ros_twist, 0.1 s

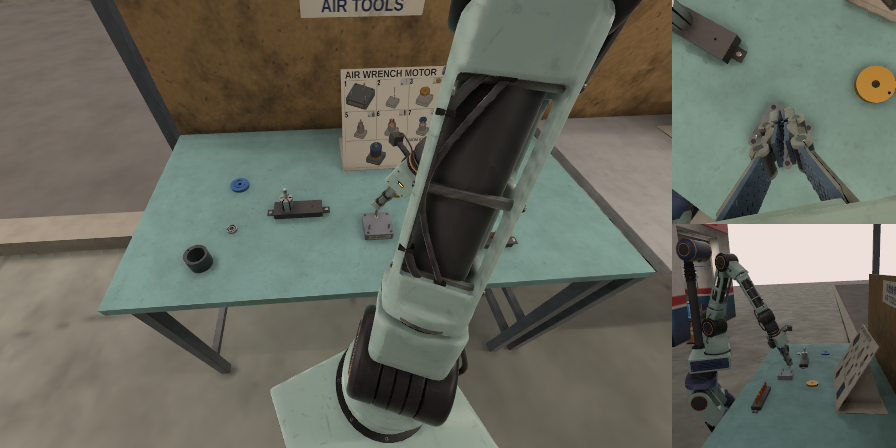R 396 -221 86, 39 17 -90, 40 -92 0, 3. Camera -11 102 624, 57 -27 -78, -43 -90 0

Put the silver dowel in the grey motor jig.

twist: {linear: {x: 0.001, y: -0.003, z: -0.031}, angular: {x: 0.00, y: 0.00, z: 0.00}}
gripper: {position: 0.000}
